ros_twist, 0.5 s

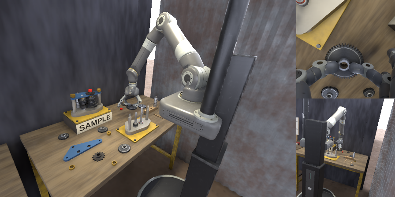R 556 -54 106, 1 0 -100, 85 53 1, 20, tips 0 -26 158, 30 99 175, 0 17 160, -30 99 175. Base. Camera -159 665 589, 56 -74 -37, -77 -63 9

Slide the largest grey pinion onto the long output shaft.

twist: {linear: {x: -0.179, y: 0.063, z: 0.167}, angular: {x: 0.01, y: -0.01, z: -0.43}}
gripper: {position: 0.005}
thumb: {thumb_x: 0.000, thumb_y: 0.002, thumb_z: -0.002}
index: {index_x: 0.000, index_y: -0.003, index_z: 0.001}
middle: {middle_x: 0.000, middle_y: 0.000, middle_z: 0.000}
ring: {ring_x: 0.000, ring_y: -0.006, ring_z: 0.001}
cmd_vel: {linear: {x: 0.000, y: 0.000}, angular: {z: 0.000}}
